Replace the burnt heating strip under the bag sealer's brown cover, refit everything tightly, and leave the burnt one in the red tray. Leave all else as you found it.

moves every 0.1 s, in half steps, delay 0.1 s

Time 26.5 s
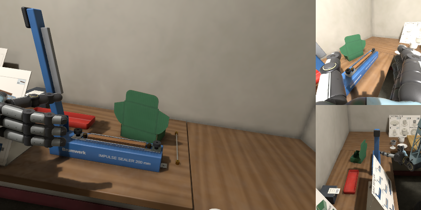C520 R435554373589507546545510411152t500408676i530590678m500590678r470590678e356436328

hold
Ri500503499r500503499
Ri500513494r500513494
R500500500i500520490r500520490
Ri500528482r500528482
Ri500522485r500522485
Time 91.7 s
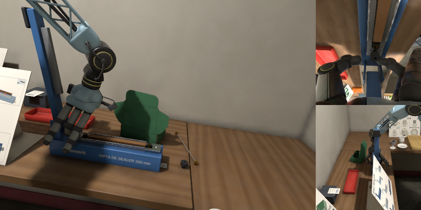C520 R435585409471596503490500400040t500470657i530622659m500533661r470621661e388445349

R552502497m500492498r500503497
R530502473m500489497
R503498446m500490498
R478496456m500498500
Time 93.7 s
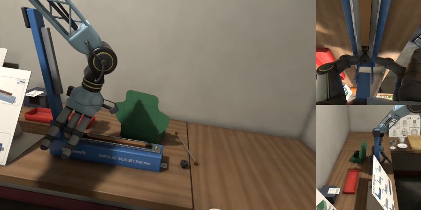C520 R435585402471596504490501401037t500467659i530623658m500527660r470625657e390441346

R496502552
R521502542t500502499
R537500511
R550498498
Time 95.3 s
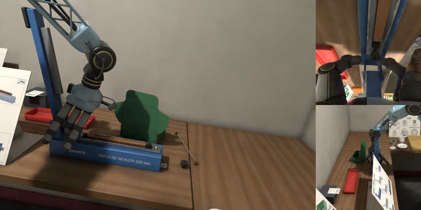C520 R435585409471596503490500400039t500471657i530623658m500533661r470625657e389444349

R552500497t500499501m500492498
R530500473m500490497e513496497
R503500446m500491497
R479498458m500498499
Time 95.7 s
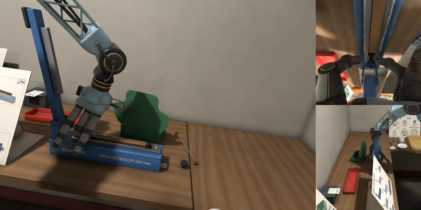C520 R442585405471596503490500400034t500470658i530623658m500527660r470625657e393445350

R464498488m500501501
R453502502t500502499m500502501
R454500501m500502501
R488500507t500505498
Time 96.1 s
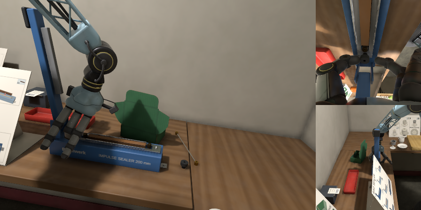C520 R435585402471596504490501401037t500466659i530623658m500527660r470625657e390441346

R521500516t500506498
R527502517
hold
Rt500499500
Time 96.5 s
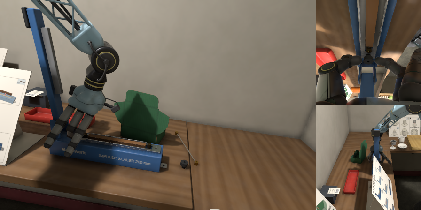C520 R438585405471596503490500400033t500472657i530623658m500527660r470625657e390443347

hold
Rt500498501
hold
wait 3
R490500503
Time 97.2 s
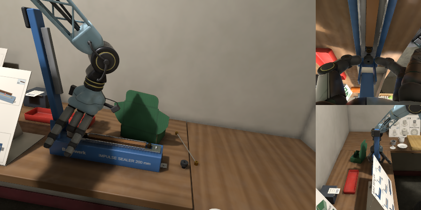C520 R437585405471596503490501400034t500470658i530623658m500527660r470625657e391443348

R481500508498500501500
R478500520
R488500530
R511500520e499514511
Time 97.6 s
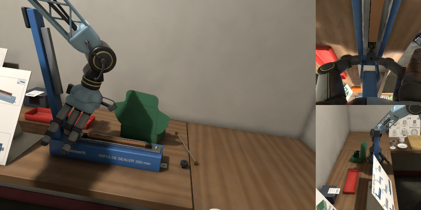C520 R434585408471596503490500400035t500470658i530623658m500528660r470625657e389443348

R532498502
R548498499m500495499
R550500498m500491498
R530502473m500489497
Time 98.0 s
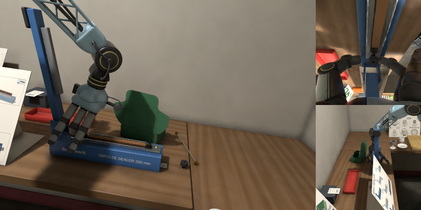C520 R440584408471596503490500401042t500470658i530623658m500535662r470625657e391445350

R502500445500500500500m500490497
R478496456m500498499
R464498488m500502500
R453502502t500502499
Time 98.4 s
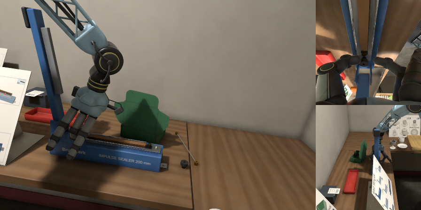C520 R440584401471596504489501401034t500467659i530623658m500525659r470625657e393442347

R453500505t500504499
R470500527t500505498e478512510
R494502553t500506498
R522502544t500502499
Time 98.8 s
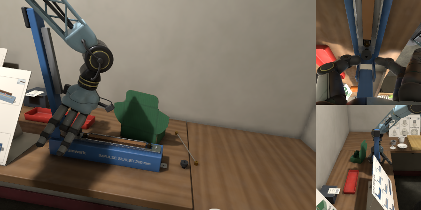C520 R433584406471596503490500401034t500470658i530623658m500527660r470625657e388442346

R539502510
R550498498t500499501
R552500497m500492498
R530500473m500490498
